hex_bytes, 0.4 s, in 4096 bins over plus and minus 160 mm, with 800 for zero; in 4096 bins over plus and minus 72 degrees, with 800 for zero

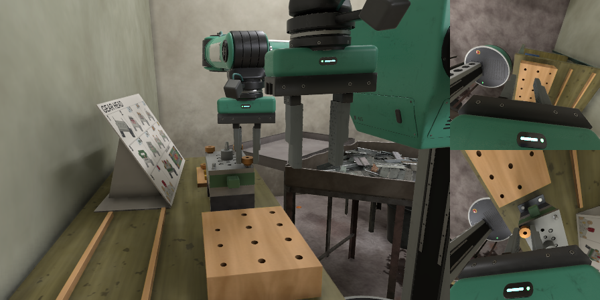R 40 167 602, 0 100 0, -99 0 14, 23. L 104 97 348, 0 100 0, -99 1 -10, 39. Camera 1141, -1 24 97, 100 4 0

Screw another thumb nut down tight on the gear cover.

80A8068018017FFD8DFFE804800802800800800A64
